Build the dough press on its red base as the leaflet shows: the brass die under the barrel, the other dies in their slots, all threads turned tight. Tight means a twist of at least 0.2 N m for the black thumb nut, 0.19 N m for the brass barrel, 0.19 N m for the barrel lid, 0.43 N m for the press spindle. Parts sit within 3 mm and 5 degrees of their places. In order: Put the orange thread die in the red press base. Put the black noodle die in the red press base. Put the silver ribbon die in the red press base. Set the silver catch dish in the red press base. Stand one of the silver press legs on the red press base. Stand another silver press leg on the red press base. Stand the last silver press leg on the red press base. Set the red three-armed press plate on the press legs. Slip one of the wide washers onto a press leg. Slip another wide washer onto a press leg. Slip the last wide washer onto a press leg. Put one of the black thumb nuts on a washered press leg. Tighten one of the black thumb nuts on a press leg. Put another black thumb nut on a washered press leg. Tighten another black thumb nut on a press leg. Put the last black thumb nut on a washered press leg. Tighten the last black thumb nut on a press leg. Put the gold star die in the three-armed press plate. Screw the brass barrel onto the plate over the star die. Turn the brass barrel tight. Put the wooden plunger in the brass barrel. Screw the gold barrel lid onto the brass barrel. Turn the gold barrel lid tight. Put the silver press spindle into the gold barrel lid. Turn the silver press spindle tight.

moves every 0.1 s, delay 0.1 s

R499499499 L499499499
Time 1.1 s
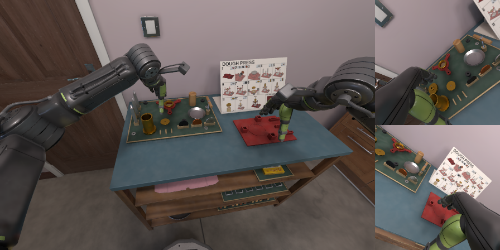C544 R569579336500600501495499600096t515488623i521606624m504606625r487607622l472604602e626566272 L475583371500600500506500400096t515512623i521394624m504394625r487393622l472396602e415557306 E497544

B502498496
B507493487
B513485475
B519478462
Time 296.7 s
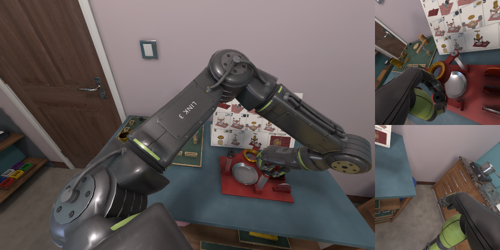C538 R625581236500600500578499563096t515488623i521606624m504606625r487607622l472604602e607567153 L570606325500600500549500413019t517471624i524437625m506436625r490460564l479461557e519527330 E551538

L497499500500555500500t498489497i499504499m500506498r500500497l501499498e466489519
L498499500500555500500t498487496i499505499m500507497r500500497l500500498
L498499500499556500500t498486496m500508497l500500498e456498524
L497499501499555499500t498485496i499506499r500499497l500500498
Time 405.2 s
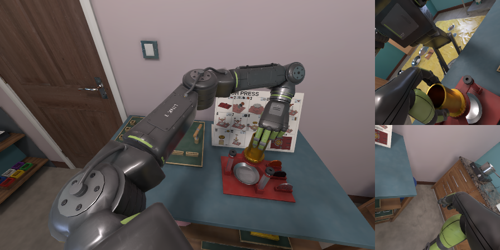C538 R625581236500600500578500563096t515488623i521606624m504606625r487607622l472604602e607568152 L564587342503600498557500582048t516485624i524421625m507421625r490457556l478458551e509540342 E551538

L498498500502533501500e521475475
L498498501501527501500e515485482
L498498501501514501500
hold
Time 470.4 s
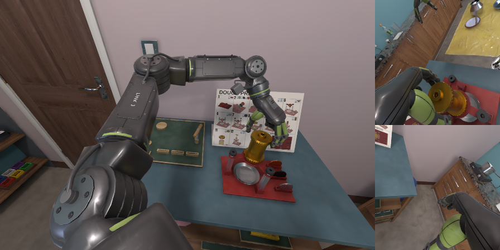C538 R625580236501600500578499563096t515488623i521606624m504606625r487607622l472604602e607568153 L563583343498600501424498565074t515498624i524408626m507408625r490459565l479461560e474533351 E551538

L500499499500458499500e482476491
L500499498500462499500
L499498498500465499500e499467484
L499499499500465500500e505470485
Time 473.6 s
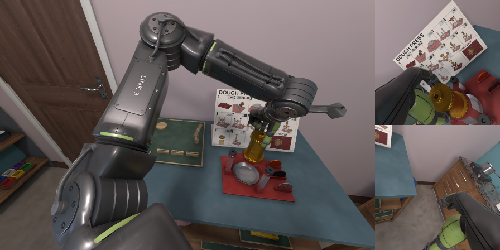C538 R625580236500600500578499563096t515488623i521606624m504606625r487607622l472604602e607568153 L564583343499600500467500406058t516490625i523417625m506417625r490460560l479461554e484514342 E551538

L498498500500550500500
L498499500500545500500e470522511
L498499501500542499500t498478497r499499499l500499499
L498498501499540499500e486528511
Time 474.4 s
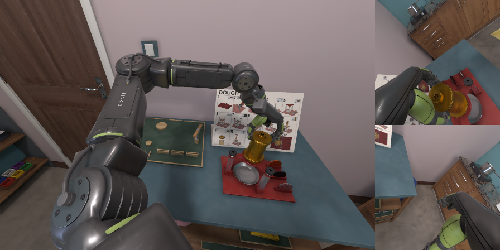C538 R625580236500600500578499563096t515488623i521606624m504606625r487607622l472604602e607568153 L564584342499600501401499515058t516490625i523417625m506416626r490458556l478459551e465535352 E551538

L498499501499545500500
L499499501500551500500e539511500
L499499501500555501500
L499499501499557501500e557504490
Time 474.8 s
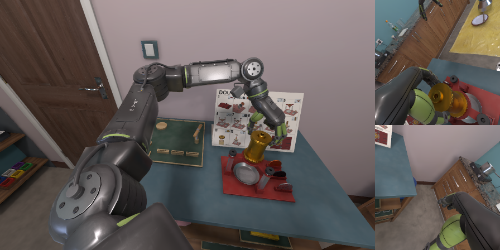C538 R625580236501600500578499563096t515488623i521606624m504606625r487607622l472604602e607568153 L564584343500600501433499575058t516490625i524416625m506416626r490458556l478458551e476542354 E551538

L499499501499558501500
L499499501500558501500
L499499500500553501500e550493476
L499499499500541501500e536477476
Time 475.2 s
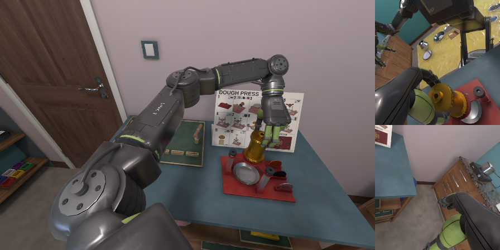C538 R625580236501600500578499563096t515488623i521606624m504606625r487607622l472604602e607568153 L563583343501600500514500599058t516489624i524416625m506416626r490458556l478458551e500544348 E551538

L498499500500531501500e527469476
L498499500500528501500e525468473
L498499500501528500500e524471472
L499499500501531500500e522477472
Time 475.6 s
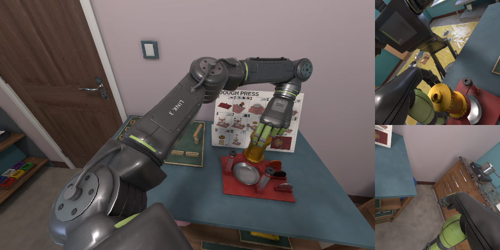C538 R625581236501600500578499563096t515488623i521606624m504606625r487607622l472604602e607568153 L563584343500600499563500578058t514490624i523417625m506416626r490458556l478458551e513532337 E551538

L498499500500530500500e517485478
L498498500500517500500
hold
L498499500500501500500
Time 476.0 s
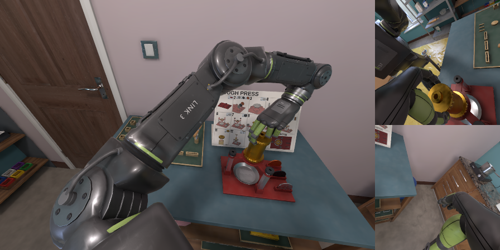C538 R625580236500600500578499563096t515488623i521606624m504606625r487607622l472604602e607568153 L563583343500600500587500549058t514490624i523417625m506416626r490458556l478458551e518524329 E551538

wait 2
Lt500485499i500507500m500509499
Lt500497500i500502500m500502500
Lt500502500i500498500m500498500
L499499500500498500500t500503500i500496500m500496500
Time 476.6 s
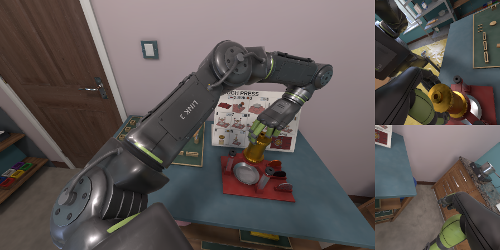C538 R625580236500600500578499563096t515488623i521606624m504606625r487607622l472604602e607568153 L563583343500600500587500549059t514491624i524417625m506416626r490458556l478458551e518524329 E551538

L499499500500489500500t500506500i500493500m500493500r500500501l500500501
L498499500500477500500t500506500i500493500m500493500r500500503l500502504e492510513
L498500501500462499500t501504500i500496500m500497500r500501504l500501503e481516525
L498500501500451499500r500502507l501502505e469518531
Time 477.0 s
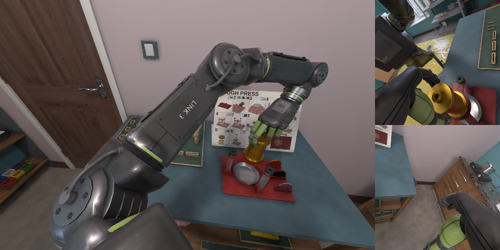C538 R625581236500600500578499563096t515488623i521606624m504606625r487607622l472604602e607568153 L563583343500600500577500563072t514497625i524410625m506409626r490458557l478459552e517526332 E551538

L497500500500447500500r500500504l500500503e460518533
L497499500500446500500r500500504l500500503e452515531
L498498500500446499500r500500502l500500502e447516528
L499498499500447499500r500501503
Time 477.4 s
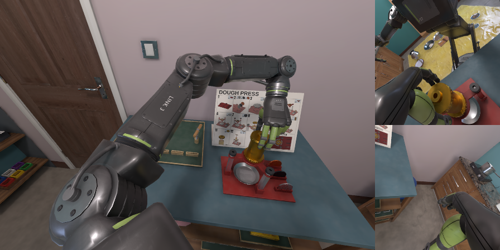C538 R625580236500600500578499563096t515488623i521606624m504606625r487607622l472604602e607568153 L563584343499600501511499599074t515498624i524408625m506408626r490459563l478460557e500533345 E551538

L499498499500447499500
L499498499500446498500l501500501
L499498499500448498500
L499498499500451499500e465483496
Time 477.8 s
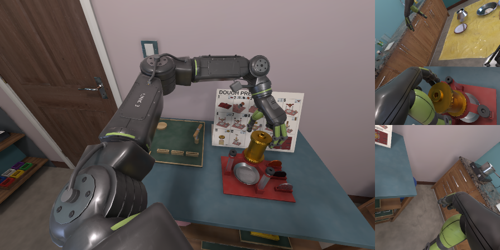C538 R625580236500600500578499563096t515488623i521606624m504606625r487607622l472604602e607568153 L563584343499600501435499576074t515498624i524408625m506408626r490460566l478460559e477534352 E551538

L499499499500455499500l500501501
L499499499500459499500e484473489
L500498498500461499500
L500498498500463499500
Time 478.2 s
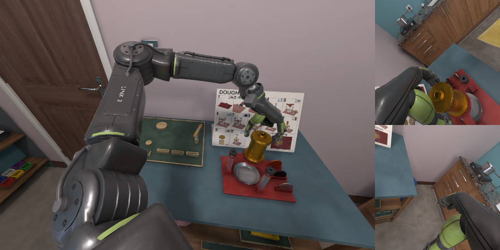C538 R625580236501600500578499563096t515488623i521606624m504606625r487607622l472604602e607568153 L564583343500600500402500517074t515498624i524408625m506408626r490460566l479461560e466525349 E551538

L499499499500465500500
L499499499500465500500e511480489
L499499499500462500500e514495498
L499500500500459500500e521504502
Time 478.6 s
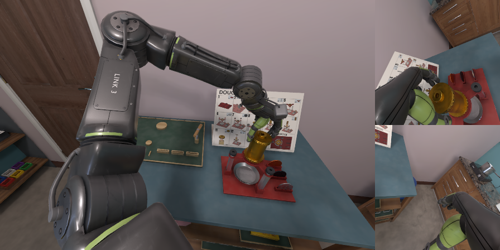C538 R625580236500600500578499563096t515488623i521606624m504606625r487607622l472604602e607568153 L563583343500600500407500464074t515498624i524408625m506408626r490460566l478461560e468513342 E551538

L500499501500455500500e529509504
L500499500500450500500e539507500
L500499499500447500500
L499499499500446500500
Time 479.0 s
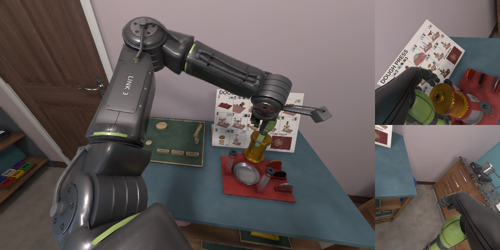C538 R625580236501600500578499563096t515488623i521606624m504606625r487607622l472604602e607568153 L564584343500600500451500413074t515498624i524408625m506408626r490460566l478461560e480515343 E551538

L499499499500446500500e548494479
L499500499500446501500
L498500500500450501500
L498500500499458500500e530504485
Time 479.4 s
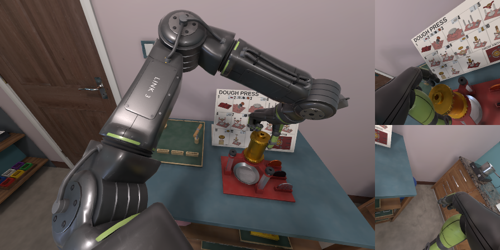C538 R625580236501600500578499563096t515488623i521606624m504606625r487607622l472604602e607568153 L564583343501600501529501404074t515498624i524408625m506408626r490460566l478461560e499513335 E551538

L498500500499471500500
L498498499500487500500
hold
L498499500
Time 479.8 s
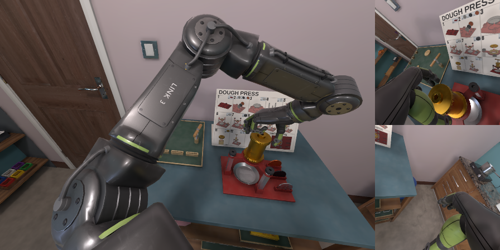C538 R625580236500600500578499563096t515488623i521606624m504606625r487607622l472604602e607568153 L563583343500600501568500426074t515498624i524408625m506408626r490460566l478461560e508514331 E551538

hold
Lt500490500i500510500m500510500
Lt500488500i500512500m500512500
Lt500493500i500505500m500506500
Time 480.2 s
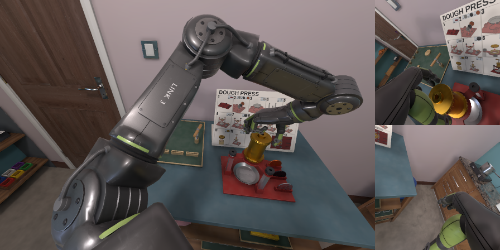C538 R625580236501600500578499563096t515488623i521606624m504606625r487607622l472604602e607568153 L563583343500600500568500426070t515496625i524411626m506411626r490460566l478461560e508514331 E551538

Lt500496500i500499500m500500499r500500499l500500499
Lt500488500i499502500m500503499r500500497l501500497
Lt501479498i499508500m500508498
L498499500500505500500r500500497l501499497
L498499501500515500500t501478497i499511499m500512498r500500497l501499497
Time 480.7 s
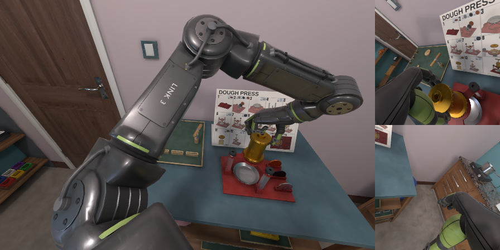C538 R625580236500600500578499563096t515488623i521606624m504606625r487607622l472604602e607568153 L564583343500600500567500426060t515491625i523416626m506416625r490460564l479461557e508514331 E551538

L498499501500529500500i499512499r500500497e483492506
L498499501500543500500r500500497l500500498
L498499501500551500500i500510499r500500497l500500498
L498499500500554500500e456501519
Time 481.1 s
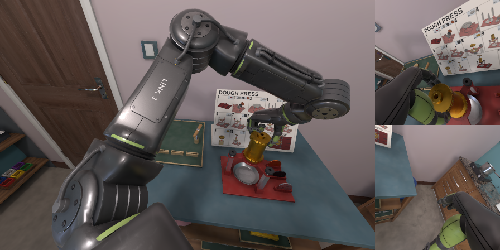C538 R625581236500600500578499563096t515488623i521606624m504606625r487607622l472604602e607568153 L563584343500600500532500405059t516491625i523417625m506417625r490460560l479460554e500512334 E551538

L498499500500554500500t500477497r500499498l500499498
L498499500500554500500e451514521
L498499500500553500500
L498499500500550499500t499477497r499499499l500499499e459522516
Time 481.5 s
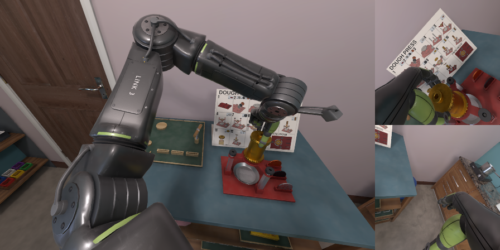C538 R625580236500600500578499563096t515488623i521606624m504606625r487607622l472604602e607568153 L564584343499600500452500412059t516491624i524417625m507417625r490459558l479459552e481515343 E551538

L498499501499547499500
L498499501499544500500
L498499501500541500500t499478497r500499499
L499499501500540499500e492531511
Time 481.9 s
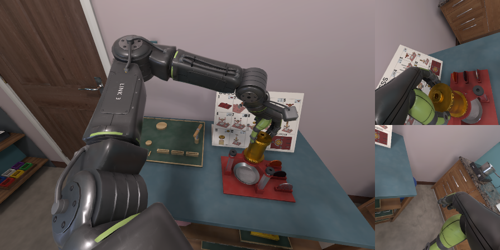C538 R625580236501600500578499563096t515488623i521606624m504606625r487607622l472604602e607568153 L564584342499600500406499466059t516490624i524416625m507416625r490458557l478458551e466525349 E551538

L498499501499540499500
L498499502499540500500
L499499501499542500500
L499499501499545500500
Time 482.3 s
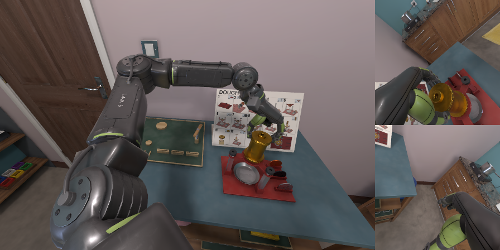C538 R625580236501600500578499563096t515488623i521606624m504606625r487607622l472604602e607568153 L564584343500600501403500525059t516490624i524416625m507416625r490458556l478458551e466536353 E551538

L499499501499548501500
L499499501500551501500e544507497
L499499500500553500500
L499499500499554500500
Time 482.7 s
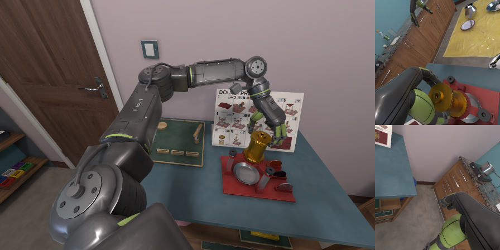C538 R625580236501600500578499563096t515488623i521606624m504606625r487607622l472604602e607568153 L564584343500600501444499583059t516490624i524416625m507416625r490458556l478458551e480542353 E551538

L499500500499555501500e557500482
L499500500500555501500
L499499499501550501500e546487476
L499500499500539501500e534472474
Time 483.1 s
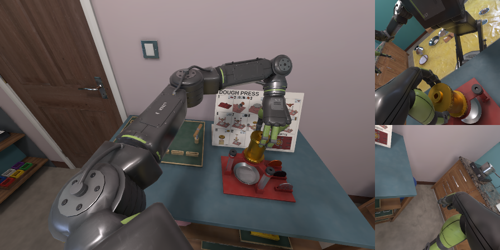C538 R625580236501600500578499563096t515488623i521606624m504606625r487607622l472604602e607568153 L563584343501600500523500597059t515490624i524416625m507416625r490458556l478458551e502542347 E551538

L498500499500532501500e528465472
L498499500501529501500e525470471
L498499500501529501500e523477472
L499499500500531500500e518483476
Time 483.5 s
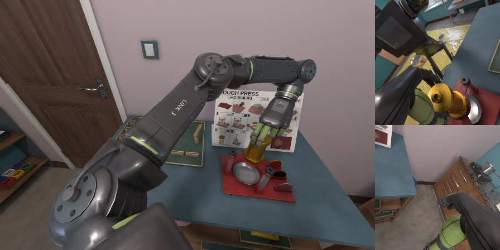C538 R625580236500600500578499563096t515488623i521606624m504606625r487607622l472604602e607568153 L563584343500600500569500572058t515490624i524417625m507416625r490458556l478458551e514530335 E551538

L498499500500524500500
L498499500
L498499500500502500500
hold
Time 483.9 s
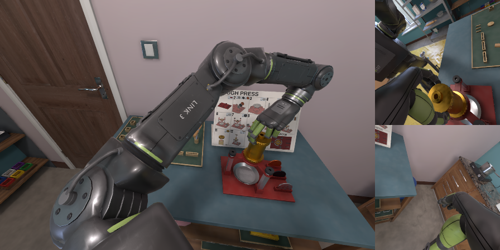C538 R625581236500600500578499563096t515488623i521606624m504606625r487607622l472604602e607568153 L563584343500600500588500547058t514490624i524417625m507416625r490458556l478458551e518525329 E551538

Lt502479497r500499499
Lt501490500i499505500m500505500
Lt500501500i500499500m500499500r500501500
Lt500502500i500497500m500498500r500501500
Lt500504500i500495500m500496500
L499499500500492500500t500507500i500493500m500492500r500501502l500501502
L499499500500480500500t501506500m500495500r500501506l500501503
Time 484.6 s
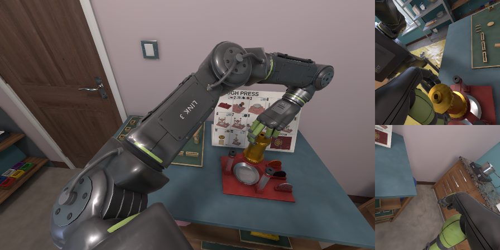C538 R625580236500600500578499563096t515488623i521606624m504606625r487607622l472604602e607568153 L563584343500600500589500547064t514493624i524414625m507414625r490458556l478458551e518525329 E551538

L498500500500466499500t501503500r500501506l501503504e485514520
L497500500500452499500r500501503l501501505e470521533
L497499501500444500500t500499500r500500502l500500503e460522536
L497499501500441500500r500500502l500500503e451516533
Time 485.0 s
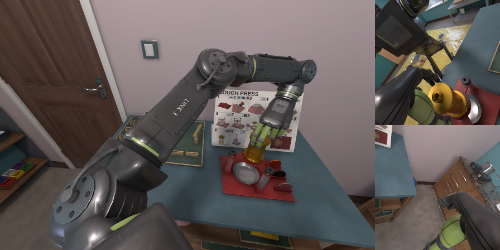C538 R625580236500600500578499563096t515488623i521606624m504606625r487607622l472604602e607568153 L563584343500600501556500583075t515499624i524409625m507409625r490460562l479461556e511530338 E551538

L498499500500441499500r500500502e444516530
L499498499500442498500i499500500r500500502l500500502
L499497500500442498500r500500502
L499497499500441499500r500500502e446490506
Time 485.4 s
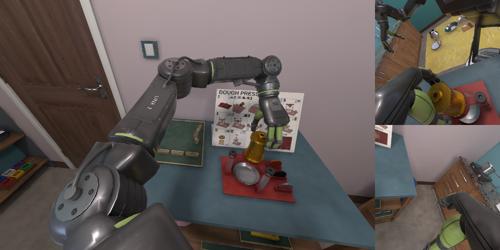C538 R625580236500600500578499563096t515488623i521606624m504606625r487607622l472604602e607568152 L563584343499600501471499596074t515498624i524409625m507409625r490460564l478461559e488536350 E551538

L499498499500445499500
L499498499500452498500l501500500e466481495
L499498499500457498500
L499498499500460499500
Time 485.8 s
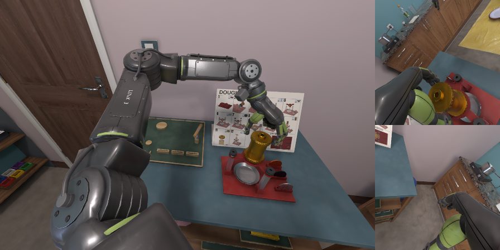C538 R625580236501600500578499563096t515488623i521606624m504606625r487607622l472604602e607568153 L564584343499600500410499544074t515498624i523408625m507409625r490460566l478461559e469530351 E551538

L500499498500463499500e496466485
L500499498500465499500
L499499499500465500500e509468482
L499499499500466500500e511483489
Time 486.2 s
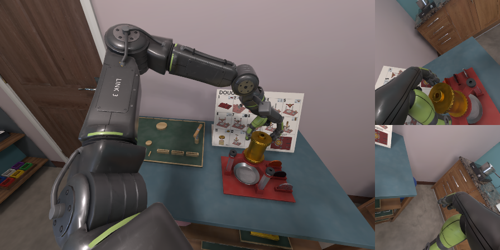C538 R625581236501600500578499563096t515488623i521606624m504606625r487607622l472604602e607568153 L564584343500600500401500488074t515498624i523408625m507409625r490460566l479461559e466516344 E551538

L499499499500467500500e512496497
L499499500500464500500e517504502
L500499501500456500500e527510505
L500499500500448500500e539505499
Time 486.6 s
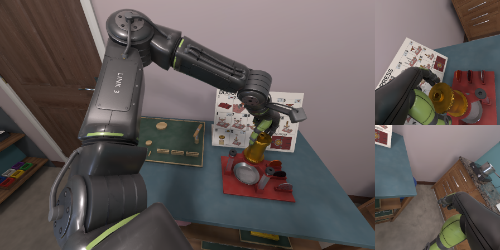C538 R625580236501600500578499563096t515488623i521606624m504606625r487607622l472604602e607568153 L563584343500600500420500440074t515498624i523408625m507409625r490460566l479461559e472513342 E551538

L500499499500443500500
L500499499500442500500
L499499499500442500500e552494477
L498500499500443500500
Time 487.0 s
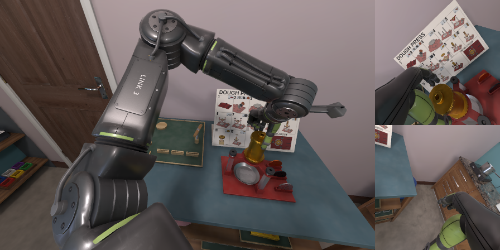C538 R625580236501600500578499563096t515488623i521606624m504606625r487607622l472604602e607568153 L564584343501600500490500401074t515498624i523408625m507409625r490460566l479461559e490512338 E551538

L498500499500451501500
L498500500499462501500
L498499500499479500500
hold
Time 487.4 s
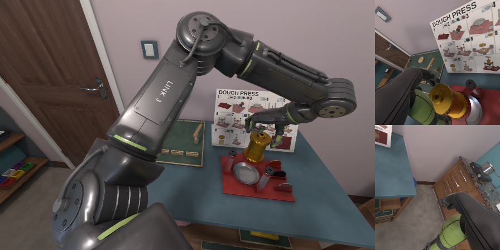C538 R625580236500600500578499563096t515488623i521606624m504606625r487607622l472604602e607568153 L563584343500600501559500419074t515498624i523408625m507409625r490460566l479461559e506514332 E551538

L498499499500499500500
hold
hold
hold
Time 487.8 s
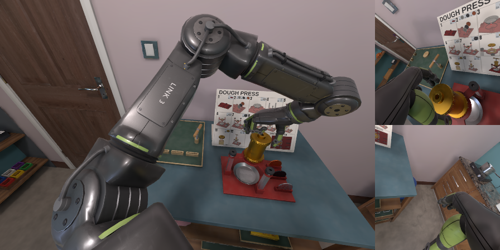C538 R625580236501600500578499563096t515488623i521606624m504606625r487607622l472604602e607568153 L563584343500600500564500423074t515498624i523408625m507409625r490460566l479461559e507514331 E551538

hold
L499499501
hold
L499500500
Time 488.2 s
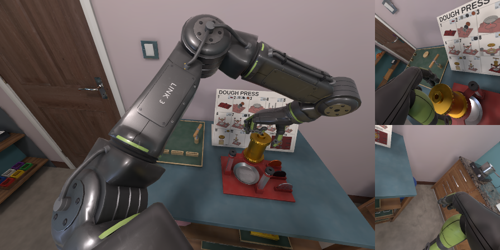C538 R625580236500600500578499563096t515488623i521606624m504606625r487607622l472604602e607568153 L563584343500600500564500423074t515498624i523408625m507409625r490460566l479461559e507514331 E551538

hold
hold
hold
Lt500488500i500512500m500512500
Lt500494501i500503501m500503500
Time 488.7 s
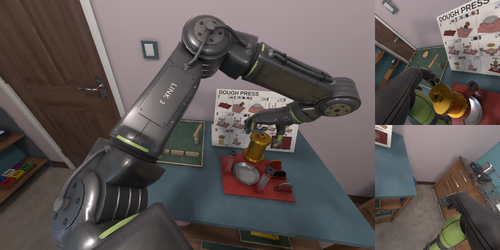C538 R625580236500600500578499563096t515488623i521606624m504606625r487607622l472604602e607568153 L564584343500600500564500423073t515498624i523409625m507409625r490460566l479461559e508515331 E551538

Lt500497500i500503500m500503500
Lt500498500i500501500m500502500
Lt501489499i500507499m499507499r500500498l500500499
L498499501500502500500t501480498i500510499m499511498r500500497l500500497e500497498
L498499500500512500500t501478498i499511500m500511498
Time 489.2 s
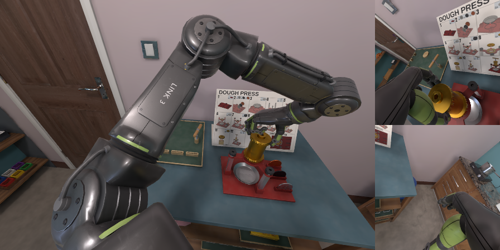C538 R625580236500600500578499563096t515488623i521606624m504606625r487607622l472604602e607568153 L564584343500600500564500423061t515492625i523416625m507415626r490460566l479461559e508515331 E551538

L498498500500525500500t501477497i499511499m500512498r500500497l501500497
L498499501500540500500i499512499r500500497
L498499501500552499500l501499498e461495516
L498498500499557499500i499510499r500500497l500500498
